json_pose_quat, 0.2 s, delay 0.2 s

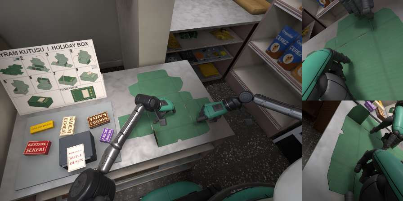R 399 -192 20, 2 8 -100, 17 98 8, 25, tips 15 19 109, 16 74 108, 6 44 73, -10 40 65, -22 39 59. L 483 -10 23, 0 -4 -100, -24 97 -4, 72, tips 15 12 123, 15 -105 124, 6 -44 75, -10 -40 66, -22 -40 60. Base. Camera 148 205 696, 54 -21 -81, -29 -95 5
{"right": {"position": [0.399, -0.192, 0.020], "rotation": [0.005, 0.086, 0.995, 0.042], "gripper": 0.025, "thumb": [0.015, 0.019, 0.109], "index": [0.016, 0.074, 0.108], "middle": [0.006, 0.044, 0.073], "ring": [-0.010, 0.040, 0.065], "little": [-0.022, 0.039, 0.059]}, "left": {"position": [0.483, -0.010, 0.023], "rotation": [0.003, 0.123, -0.992, 0.018], "gripper": 0.072, "thumb": [0.015, 0.012, 0.123], "index": [0.015, -0.105, 0.124], "middle": [0.006, -0.044, 0.075], "ring": [-0.010, -0.040, 0.066], "little": [-0.022, -0.040, 0.060]}, "base": [0.000, 0.000, 0.000]}

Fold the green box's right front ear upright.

{"right": {"position": [0.400, -0.191, 0.020], "gripper": 0.030, "thumb": [0.016, 0.016, 0.107], "index": [0.016, 0.079, 0.107], "middle": [0.006, 0.044, 0.074], "ring": [-0.010, 0.040, 0.066], "little": [-0.021, 0.039, 0.060]}, "left": {"position": [0.483, -0.009, 0.018], "rotation": [0.003, 0.123, -0.992, 0.019], "thumb": [0.015, 0.013, 0.123], "index": [0.015, -0.106, 0.124], "middle": [0.005, -0.044, 0.074], "little": [-0.021, -0.040, 0.060]}, "base": [0.000, 0.000, 0.001]}
